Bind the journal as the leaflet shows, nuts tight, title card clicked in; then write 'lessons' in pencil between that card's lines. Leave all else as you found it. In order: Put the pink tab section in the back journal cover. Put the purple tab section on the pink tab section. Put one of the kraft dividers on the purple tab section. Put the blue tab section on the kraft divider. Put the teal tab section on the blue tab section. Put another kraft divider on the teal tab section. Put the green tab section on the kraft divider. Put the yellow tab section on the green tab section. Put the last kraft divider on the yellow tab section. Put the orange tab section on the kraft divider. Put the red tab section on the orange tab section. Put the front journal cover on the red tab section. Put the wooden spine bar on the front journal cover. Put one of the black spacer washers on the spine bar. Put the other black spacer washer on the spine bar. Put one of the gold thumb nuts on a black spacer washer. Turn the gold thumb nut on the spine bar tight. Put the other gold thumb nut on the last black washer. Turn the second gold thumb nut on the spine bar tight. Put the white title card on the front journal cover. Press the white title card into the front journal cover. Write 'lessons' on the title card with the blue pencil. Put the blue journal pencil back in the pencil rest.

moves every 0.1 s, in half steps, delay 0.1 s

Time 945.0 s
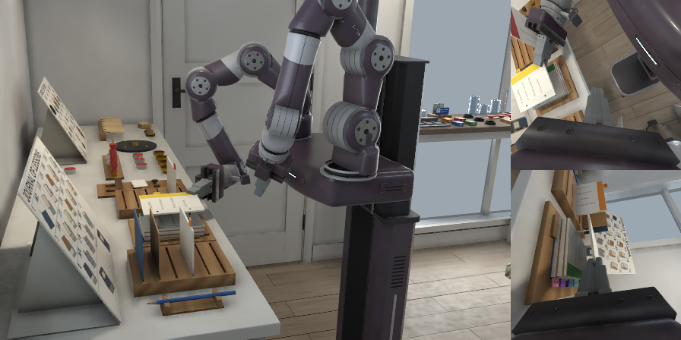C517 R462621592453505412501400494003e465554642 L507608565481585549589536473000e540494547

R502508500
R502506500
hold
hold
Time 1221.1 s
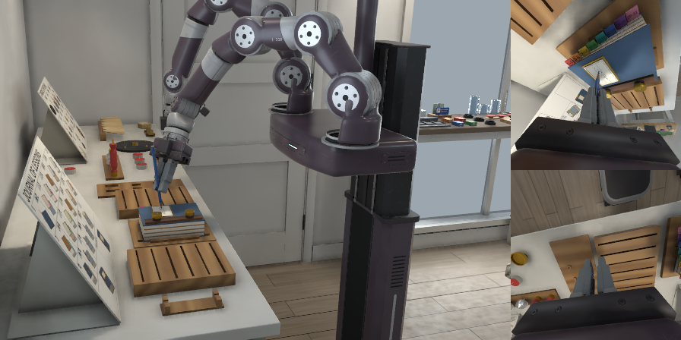C517 R444612654500600500528500404012e478494651 L444614581477585453590500457007e502517585

L477490510528500487500
L471492511534500485500
L471490511531500487500
L483492508521500492500
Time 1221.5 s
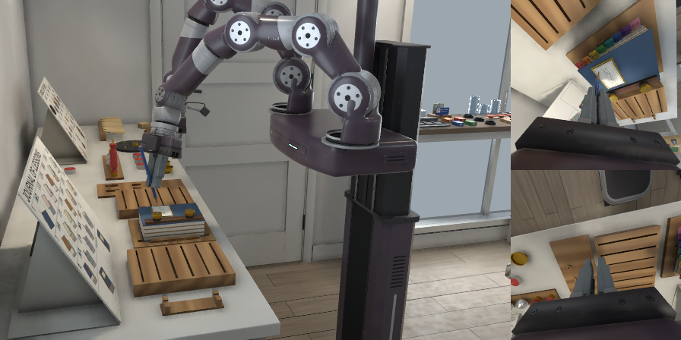C517 R444612654500600500528500404012e478494651 L438612583485594469590500457007e498515581

hold
L502496500502500500500
hold
hold
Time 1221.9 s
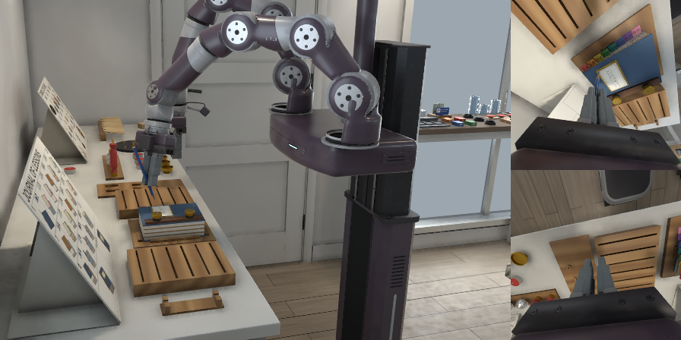C517 R444612654500600500528500404012e478494651 L437612584488596475590500457007e496514579

hold
hold
hold
hold
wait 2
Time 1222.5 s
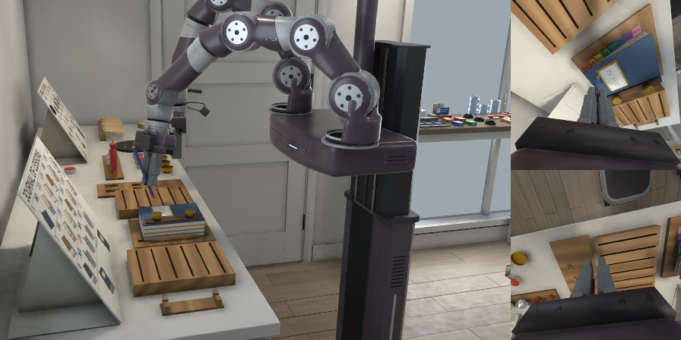C517 R444612654500600500528500404012e478494651 L437612584488596475590500457007e496514579

hold
L507482487
L513466473
L518462458502494502500
L524466446503486506500
